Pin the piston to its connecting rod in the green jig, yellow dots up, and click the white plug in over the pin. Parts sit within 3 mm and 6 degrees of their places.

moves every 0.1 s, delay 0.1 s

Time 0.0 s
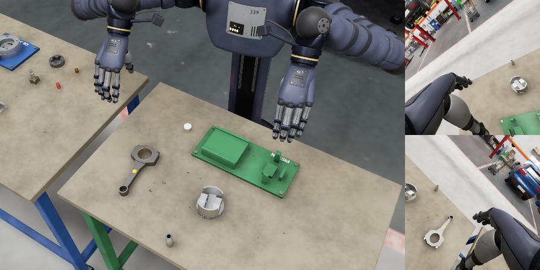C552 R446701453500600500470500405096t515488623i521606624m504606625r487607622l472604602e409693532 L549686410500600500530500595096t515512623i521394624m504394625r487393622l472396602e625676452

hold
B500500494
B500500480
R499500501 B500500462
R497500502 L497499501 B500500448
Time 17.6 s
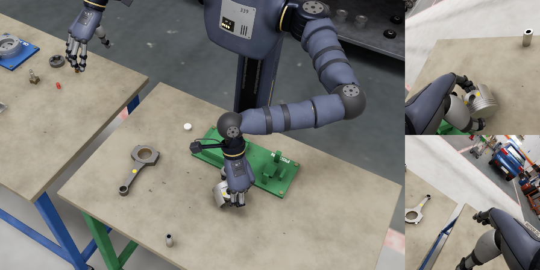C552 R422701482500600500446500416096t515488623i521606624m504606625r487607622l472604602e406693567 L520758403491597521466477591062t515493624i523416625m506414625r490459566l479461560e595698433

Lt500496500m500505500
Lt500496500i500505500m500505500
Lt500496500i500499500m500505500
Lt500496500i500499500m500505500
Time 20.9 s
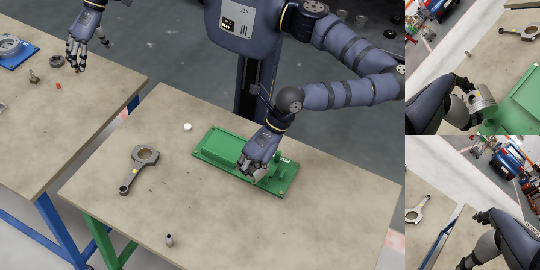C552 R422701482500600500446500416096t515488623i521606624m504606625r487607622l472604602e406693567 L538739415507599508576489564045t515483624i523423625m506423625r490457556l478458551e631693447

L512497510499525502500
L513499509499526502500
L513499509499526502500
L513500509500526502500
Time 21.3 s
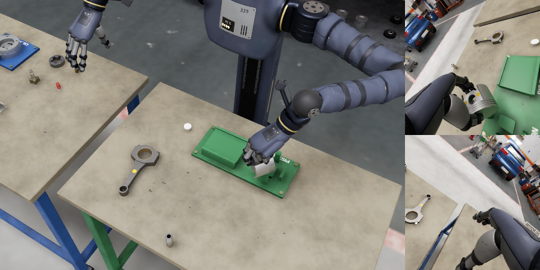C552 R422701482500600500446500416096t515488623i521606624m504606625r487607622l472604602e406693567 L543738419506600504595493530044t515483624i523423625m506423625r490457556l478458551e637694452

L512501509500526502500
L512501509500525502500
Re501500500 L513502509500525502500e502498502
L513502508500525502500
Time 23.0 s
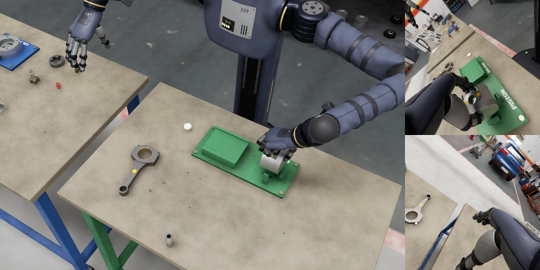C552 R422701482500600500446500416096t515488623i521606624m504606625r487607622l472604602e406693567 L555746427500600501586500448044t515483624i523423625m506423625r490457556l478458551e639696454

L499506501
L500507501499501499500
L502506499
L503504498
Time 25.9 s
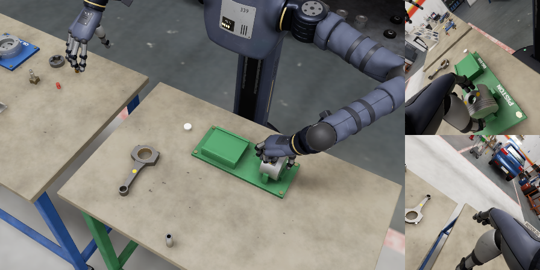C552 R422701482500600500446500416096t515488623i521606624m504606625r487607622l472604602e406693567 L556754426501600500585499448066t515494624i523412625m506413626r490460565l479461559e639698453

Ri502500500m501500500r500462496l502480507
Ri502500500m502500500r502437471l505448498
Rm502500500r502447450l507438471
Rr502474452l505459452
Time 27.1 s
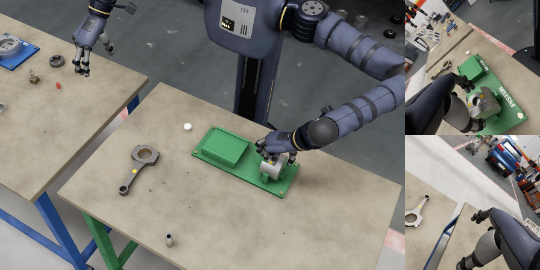C552 R425706479500600500439500420092t515493624i524598625m506601625r490540566l479539560e407693564 L555748426501600500586499448066t515494624i523412625m506413626r490460566l479461559e639697454

R521533473501517499500t500502500i499500500m500497500 L505471488500491500500
R523536471500518499500t500505501i500497501e511502462 L507470483501487500500
R523537471500518500500t500509501i500495501m500495500r500500497l500500498e513496462 L508468479501484500500e502493503
R522535471500519500500t500498500i500501500m501500500r500500501l500500501e517490463 L509467477500482500500e502491503
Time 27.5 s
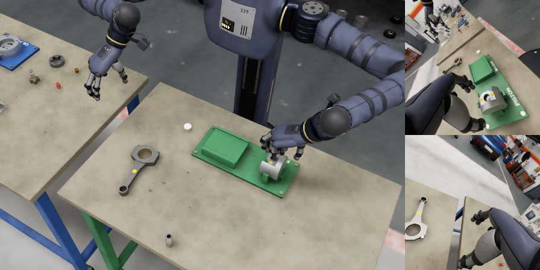C552 R435723465501600501419502442081t515500626i524595626m506597625r490540565l479539559e412696545 L558733419501600501594499465066t515494624i523412625m506413626r490460566l479461559e640695455

R522536472500519500500t500495499i500503499m500501500r500500501l500500501e520491460 L509467476499481501500e501492502
R522537472500519500500e523495459 L509470478500483500500e501498501
R522536471500518499500e527497459 L508473481500485500500e498495500
R522535471500518499500e530502461 L506479485500488500500
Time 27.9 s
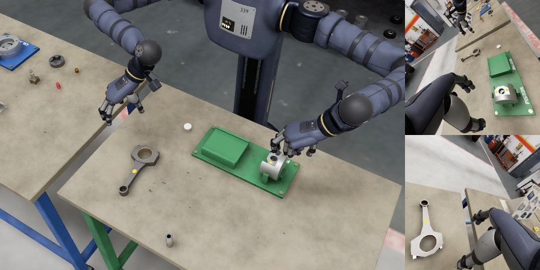C552 R444738453502600501407502464087t515495625i524598625m506598625r490540566l478539560e419693531 L562720410500600501599500488066t515494624i523412625m506413626r490460566l479461559e641693455

R522535472500519500500e534509461 L504485490500492500500
R520534474500517500500e535508465 L502492495500496500500
R518530477499515500500e534508470
R514522482499512500500
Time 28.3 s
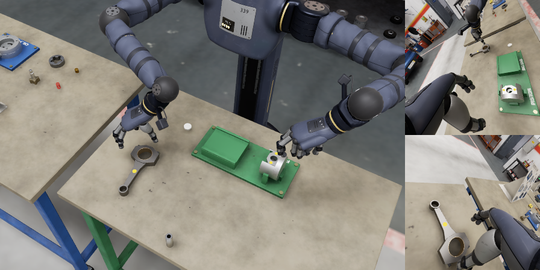C552 R453753441503600501400503491088t515495625i524598625m506598625r490540566l478539560e434695514 L563715406500600501600500499066t515494624i523412625m506413626r490460566l479461559e640691455

R509515489500507500500
R505508494500504500500
hold
hold
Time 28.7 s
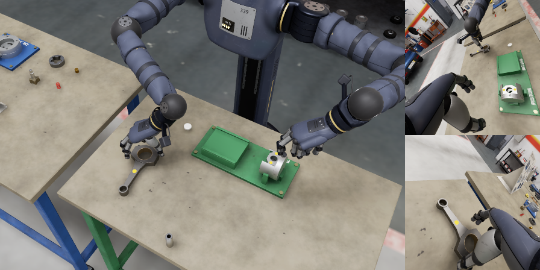C552 R457759436503600501400503501088t515495625i524598625m506598625r490540566l478539560e443699506 L563715406500600501600500499066t515494624i523412625m506413626r490460566l479461559e640691455

L500500500
hold
hold
R500505500
R500511500499500499500
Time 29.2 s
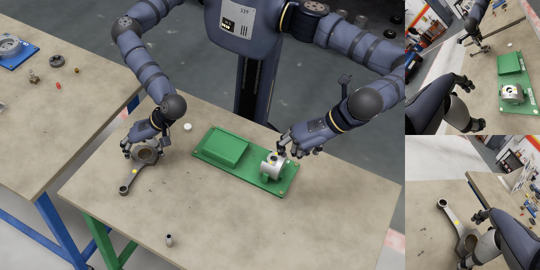C552 R456759436503600500400503501088t515495625i524598625m506598625r490540566l478539560e443699506 L563715406500600501600500499066t515494624i523412625m506413626r490460566l479461559e640691455

R500516500
R499518500
R500515500
R500510500
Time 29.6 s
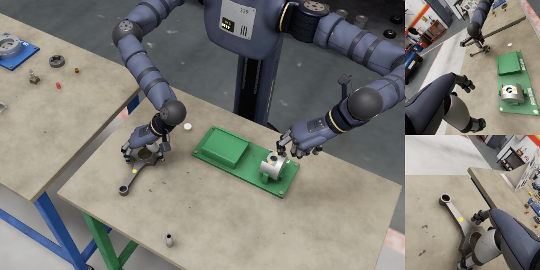C552 R456766436504600500400504501088t515495625i524598625m506598625r490540566l478539560e443702507 L563715406500600501600500499066t515494624i523412625m506413626r490460566l479461559e640691455

R500506500
hold
hold
Rt500503500i500496500m500496500
Ri500495500m500495500
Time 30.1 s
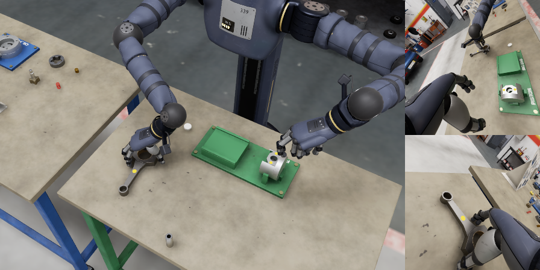C552 R456768436504600499400504501087t515496625i523597625m506597625r490540566l478539560e444704506 L563715406500600501600500499066t515494624i523412625m506413626r490460566l479461559e640691455

Rt500503500i500495500
Rt500503500i500495500m500495500
Rt500503500i500495500m500495500
Ri500495500m500495500
Rt500503500i500495500m501500500
Ri500495500m500501500
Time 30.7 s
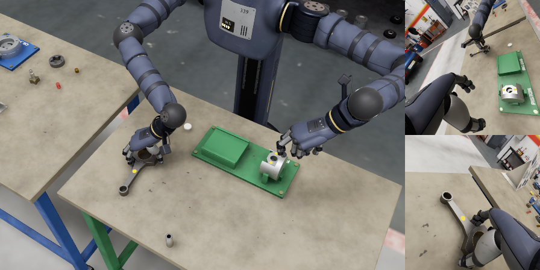C552 R456768436504600499400504501072t515501625i523588625m506590626r490540566l478539560e444704506 L563715406500600501600500499066t515494624i523412625m506413626r490460566l479461559e640691455

Rt500502500i501500500
Rt500502500i500501500
Rt500502500
Rt500502500
Rt500502500
Rt500502500
Rt500502500
Rt500502500
Rt500502500
Rt500502500
Rt500502500
Rt500502500
Rt500502500
Rt500502500
Rt500502500
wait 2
Rt500511499i500493500m500493499r500500499l500500499
Rt501527495i499485499m500485498r500500497l501500497
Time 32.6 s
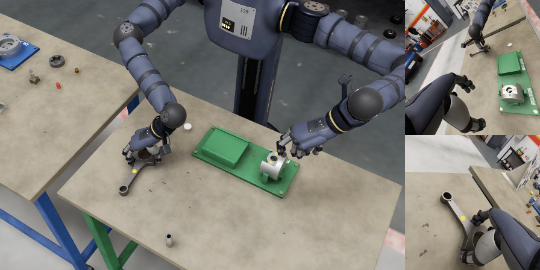C552 R456768436504600499400504501065t515510625i524588625m506592625r490540566l478539560e444704506 L563715406500600501600500499066t515494624i523412625m506413626r490460566l479461559e640691455

Rt503539490i499479498m500480497
Ri499479498r500500497l501501497
Rt503540488i499475497m498480496r500500497l501500497
Rl501500498
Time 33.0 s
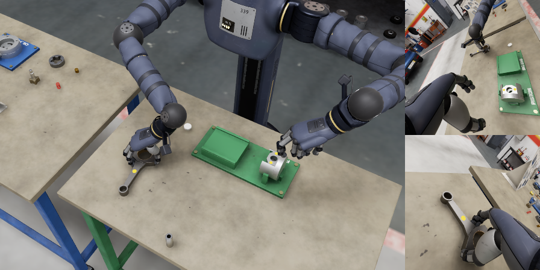C552 R457768436504600499400504501058t516514625i523587625m508587625r490540562l479540556e444704506 L563715406500600501600500499066t515494624i523412625m506413626r490460566l479461559e640691455

Rr500500497l500500498
Rl500500498
R500499501
R500494501r500501498l500501498
R502489502500498500500
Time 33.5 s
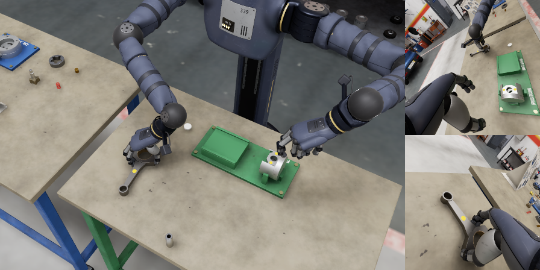C552 R457768436504600500400504501058t516514625i523586625m507587625r490540559l479539553e444704506 L563715406500600501600500499066t515494624i523412625m506413626r490460566l479461559e640691455

R508486503500494500500
R516489505500490500500t501522491i499481496m500482496r500501498l500501499
R520491506500487500500t500510497i499488497m500484497l500501499
R522493507500485500500t500507499i499489497m500488498r499501499
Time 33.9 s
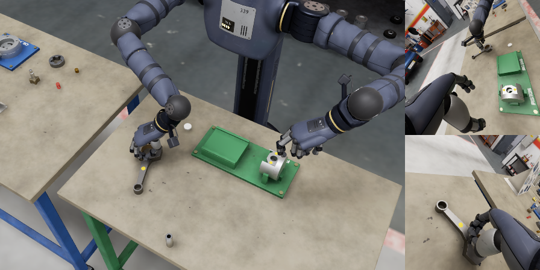C552 R461763437504600500401504490000t518554613i523560622m506563620r490541557l478541552e442701507 L563715406500600501600500499066t515494624i523412625m506413626r490460566l479461559e640691455

R515496505500490500500t497480511i501503503m501506506r500499510l501498508
Rt497483510i501503503m501504506
Rt497486508i501501502m500502504r500499508
R500500500t499500502i500496500m500496501l500500502
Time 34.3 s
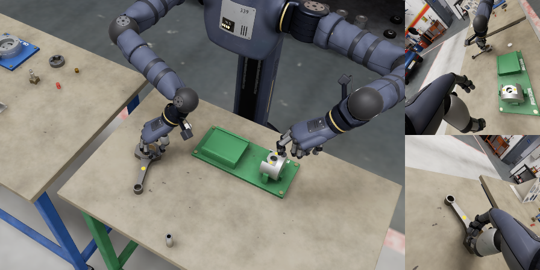C552 R466762439503600500402503478008t515539624i523562625m507562625r490540565l479539558e441699508 L563715406500600501600500499066t515494624i523412625m506413626r490460566l479461559e640691455

Rt500505500i500494500m500495500
Ri500495500m500495500
R500499500i500495500m500494500
R500495500i500494500m500495500
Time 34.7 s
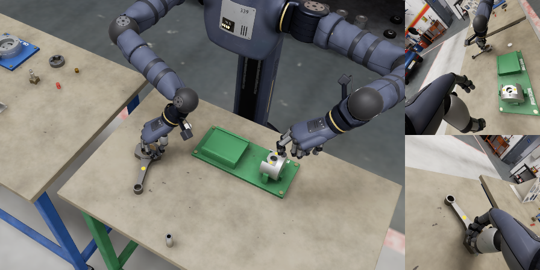C552 R466762439504600500402504478000t515542624i524556626m506556625r490540566l479539559e441699508 L563715406500600501600500499066t515494624i523412625m506413626r490460566l479461559e640691455

R499491501t500493500i500502500m500503500
R492492503500499500500t500485500i500513500m500513500
R486495504t500477500i501525501m500518500
R486499503500499500500t500474500i500524500m500523500
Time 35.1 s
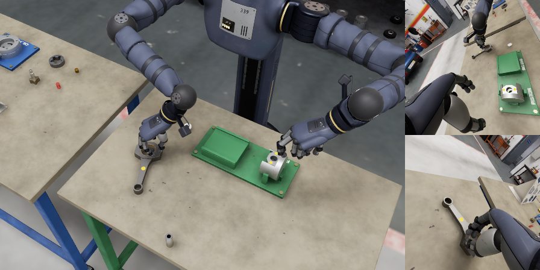C552 R464759440503600500403503477013t515533624i524561626m506562626r490540566l479539559e440698509 L563715406500600501600500499066t515494624i523412625m506413626r490460566l479461559e640691455

R490501502t500473500i500525499m500524500
Rt500475500i499523499m500527500
R499500500t500483500
Rm500510499
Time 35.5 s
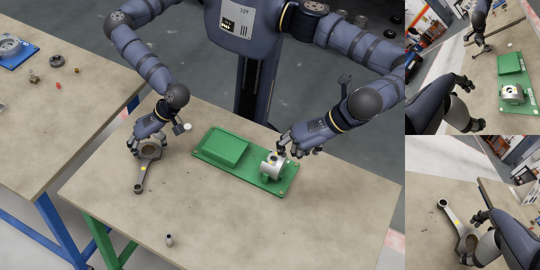C552 R461759440503600500403503477078t515501625i524594626m506593626r490540566l479539559e437697511 L563715406500600501600500499066t515494624i523412625m506413626r490460566l479461559e640691455

hold
hold
R500505501500500501500
R500510501
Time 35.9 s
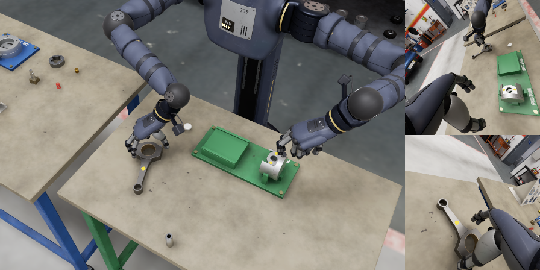C552 R460759440503600500403503477088t515495625i523598626m507598625r490540566l479539559e437697511 L563715406500600501600500499066t515494624i523412625m506413626r490460566l479461559e640691455

R500515500
R499518500
R500516500
R500511500
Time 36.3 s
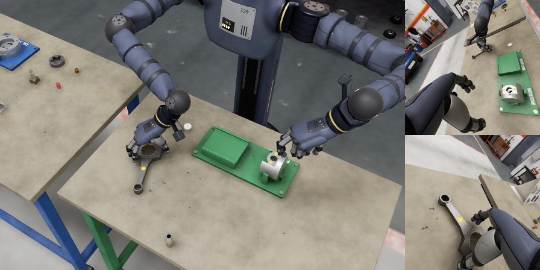C552 R460766441503600501403503477088t515495625i523598626m507598625r490540566l479539559e437700511 L563715406500600501600500499066t515494624i523412625m506413626r490460566l479461559e640691455

R500506501
hold
hold
Rt500503500i500497500m500495500
Rt500504500i500496500
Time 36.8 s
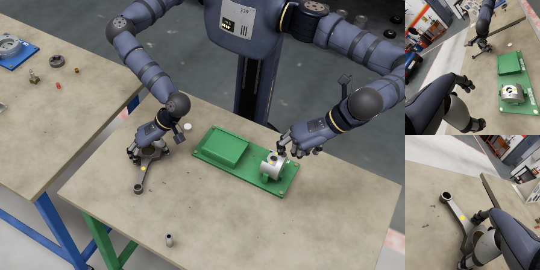C552 R460768441503600500403503477088t515495625i523598626m507598625r490540566l479539559e438702510 L563715406500600501600500499066t515494624i523412625m506413626r490460566l479461559e640691455

Rt500504500i500496500m500495500
Rt500503500i501496500m500495500
Rt500504500i501496500m500495500
Ri500496500m500495500
Rt500503500i500496500m500501500
Rt500503500i500496500m500501500
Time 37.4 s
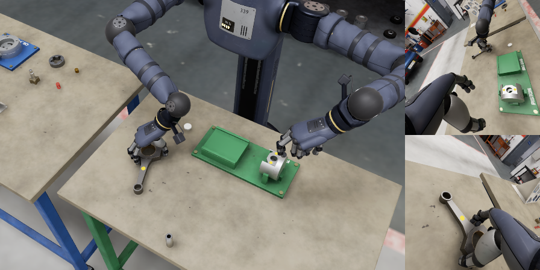C552 R460768441503600500403503477072t515503625i524589626m507591625r490540566l479539559e438702510 L563715406500600501600500499066t515494624i523412625m506413626r490460566l479461559e640691455

Rt500503500i500496500
Rt500503500i500496500
R500500500t500503500i500501500
Rt500503500
Rt500503500
Rt500503500
Rt500503500
Rt500503500
Rt500512499i499494500m499493500r500500499l500500499
Rt502527496i499486500m499485499r500500497l500500497
Rt503539490i498480498m499479497
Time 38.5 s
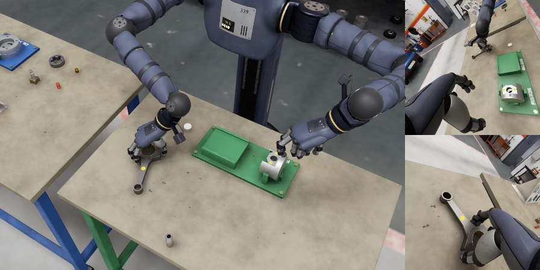C552 R460768441503600500403503477063t515511625i524587626m506591625r490540566l479539559e438702510 L563715406500600501600500499066t515494624i523412625m506413626r490460566l479461559e640691455

Rr500500497
Rt502540489i499477497m499479496r500500497l501501498
Rl501501498
Rr500500497l501501498
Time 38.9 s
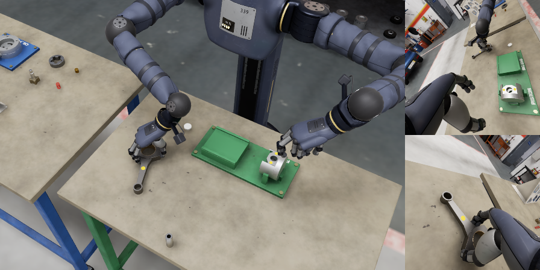C552 R460768440502600500403502476058t516513625i523586626m507587625r490540562l479540556e438702510 L563715406500600501600500499066t515494624i523412625m506413626r490460566l479461559e640691455

R499499501r500500497l500500498
R500494501501500500500
R502489501501499500500r500501497l500500498
R508486501499495500500
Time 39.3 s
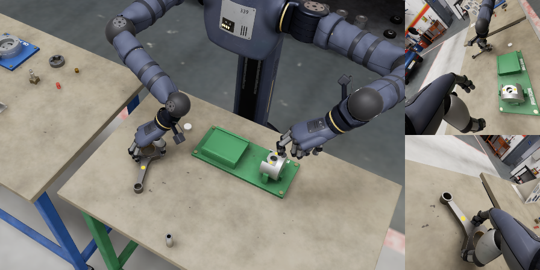C552 R460768441503600502403503477058t515514625i523586626m508587625r490540559l479540553e438702510 L563715406500600501600500499066t515494624i523412625m506413626r490460566l479461559e640691455

R515487503499492500500
R521485505500488500500r500501499l500501499
R524485506500485501500
R527487507500484501500
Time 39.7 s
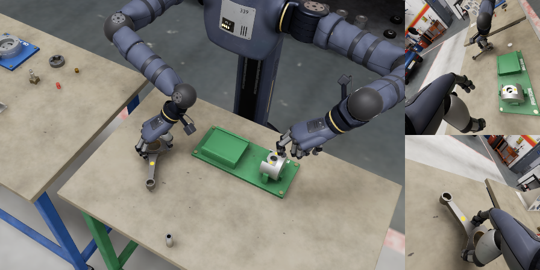C552 R468762442503600502407503462058t515514625i523586626m508587625r490541557l479541552e437699511 L563715406500600501600500499066t515494624i523412625m506413626r490460566l479461559e640691455

R529488507500483500500r499501499l500501499
R530487507500482500500
R530488508500482500500
R530488507499482500500
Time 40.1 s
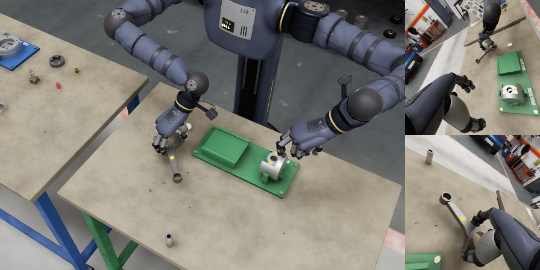C552 R480758445502600503421503439057t515514624i523586626m508587625r490542556l478542551e438695510 L563715406500600501600500499066t515494624i523412625m506413626r490460566l479461559e640691455

R529487507499482500500
R529487508500482500500
R529488508500482500500
R529489507500482500500
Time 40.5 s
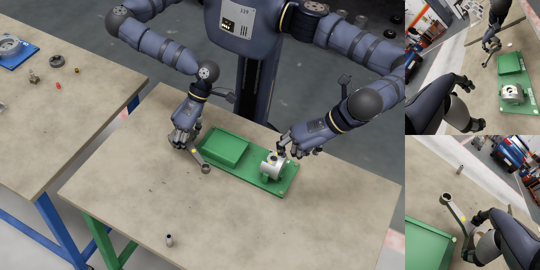C552 R493754448501600503441503419057t515514624i523586626m508587625r490542556l478542551e439692509 L563715406500600501600500499066t515494624i523412625m506413626r490460566l479461559e640691455

R529490507500483500500
R529493507500483499500
R528495507500483499500
R525496507499485500500
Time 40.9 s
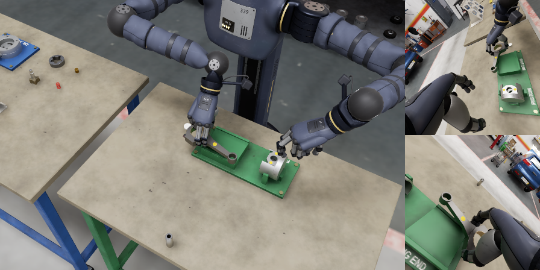C552 R506751451501600504464504407057t515514624i523586626m508587625r490542556l478542551e442690507 L563715406500600501600500499066t515494624i523412625m506413626r490460566l479461559e640691455

R522497505499488500500
R519500503500490500500
R517503501500493500500
R514506498499496500500e507510495
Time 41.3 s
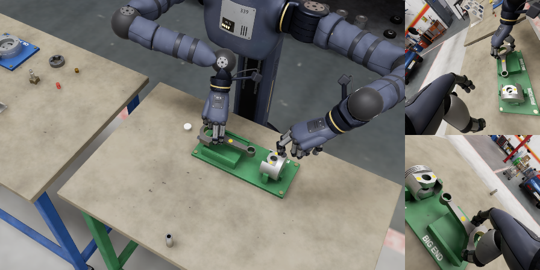C552 R516752452500600504482504402057t515514624i523586626m508587625r490542556l478542551e445689505 L563715406500600501600500499066t515494624i523412625m506413626r490460566l479461559e640691455

R512507496499498499500e508510495
R509507496
R506504497t504539489i501477497m497481496r500501500
R504501499
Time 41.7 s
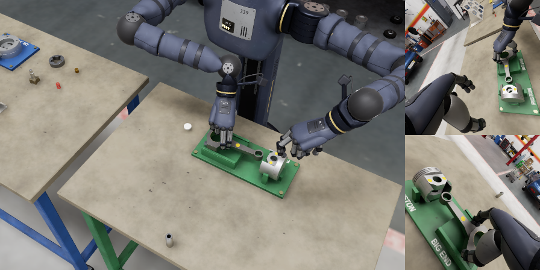C552 R521756450501600503485503401057t515514624i523586626m508587625r490542556l478542551e449693503 L563715406500600501600500499066t515494624i523412625m506413626r490460566l479461559e640691455

hold
hold
hold
hold
hold
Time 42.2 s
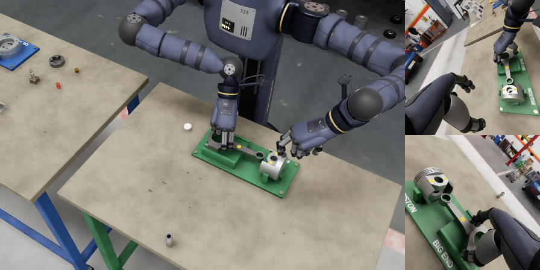C552 R521756450501600503485503401057t515514625i524585626m507586625r490543556l478542551e450694502 L563715406500600501600500499066t515494624i523412625m506413626r490460566l479461559e640691455

R499498501
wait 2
R500498501
hold
R501498501
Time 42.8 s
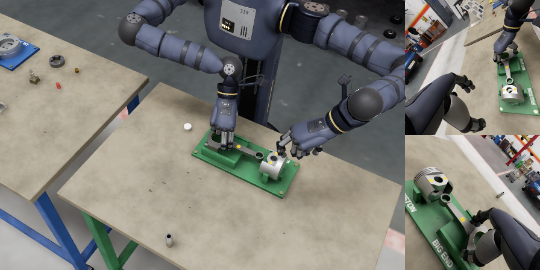C552 R521756450501600503485503401057t515514625i524585626m507586625r490543556l478542551e449694502 L563715406500600501600500499066t515494624i523412625m506413626r490460566l479461559e640691455

R503499500499501498500
R506500499499503496500
R507499498499503496500t505539489i499478497e502509499 Le500499500
R506498498e502510499
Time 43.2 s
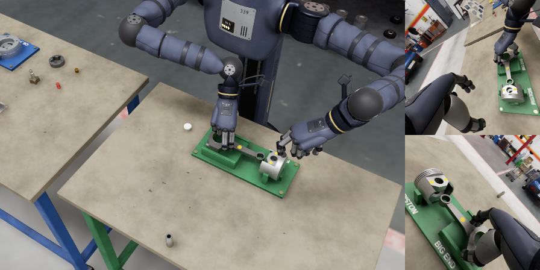C552 R523757450504600503483503402057t515514625i524585626m507586625r490543556l478542551e450695502 L563715406500600501600500499066t515494624i523412625m506413626r490460566l479461559e640691455

R504498499e503511499
R502498499e501510500
R501498499499500501500e501508500
R501499500e501508500
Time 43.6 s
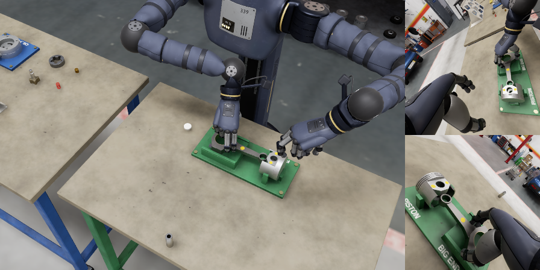C552 R525757449506600502481503402056t516514625i524585625m507585625r490543556l478542551e451700502 L563715406500600501600500499066t515494624i523412625m506413626r490460566l479461559e640691455

R501499501500500501500e501507500
R501499501e504507499
R501498500500500501500e503504499
R501498500
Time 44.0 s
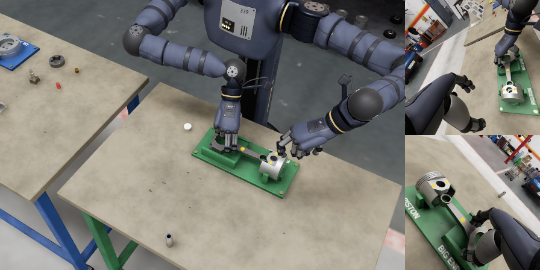C552 R525757449504600502481503402056t516514625i524585625m506585625r490543556l478542551e452704502 L563715406500600501600500499066t515494624i523412625m506413626r490460566l479461559e640691455

R503498499
R505498497
R508498496
R510498496
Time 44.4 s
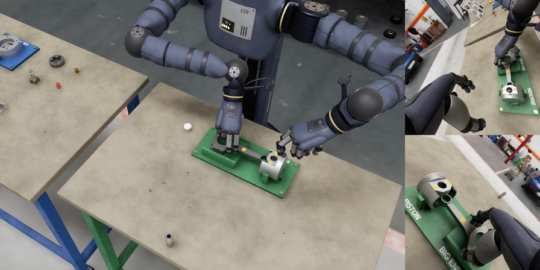C552 R526757448504600502481503402056t517514625i524585625m506585625r490543556l478542551e453704501 L563715406500600501600500499066t515494624i523412625m506413626r490460566l479461559e640691455

R510498496
R508498496
R506498497500499500500t502538489
R504499498
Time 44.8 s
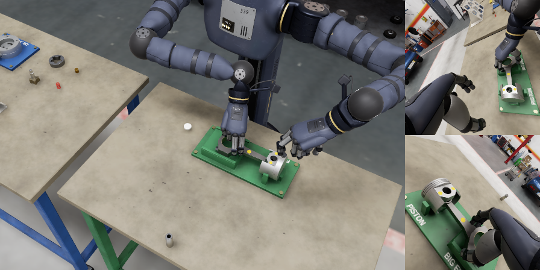C552 R530757446503600502481503402056t517514625i524585625m506585625r490543556l478542551e457704499 L563715406500600501600500499066t515494624i523412625m506413626r490460566l479461559e640691455

R503499499
hold
hold
R500499500
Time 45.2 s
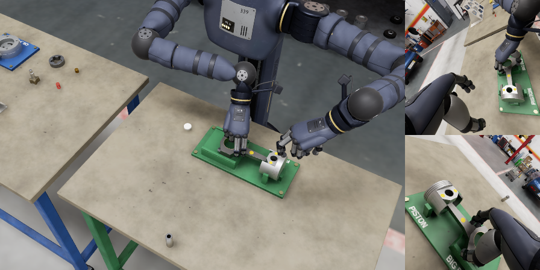C552 R531757445503600502482503402056t516514625i524585625m506585625r490543556l478542551e459704499 L563715406500600501600500499066t515494624i523412625m506413626r490460566l479461559e640691455

hold
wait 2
R500498500
R500499500501501500500t501533487i497475496m500478495
R501500502t500520492i497476495m501479495
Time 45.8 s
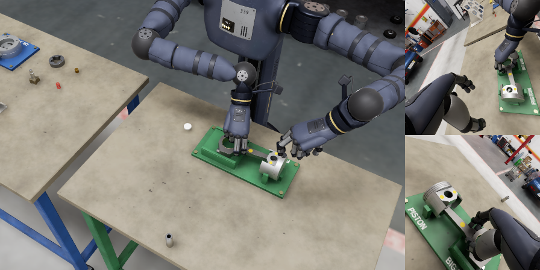C552 R532757444504600502481503402024t519538620i524576625m505577624r490543556l478542551e459704498 L563715406500600501600500499066t515494624i523412625m506413626r490460566l479461559e640691455

Rt500522491m500479494
Rt500523490m500480494
hold
R501502504
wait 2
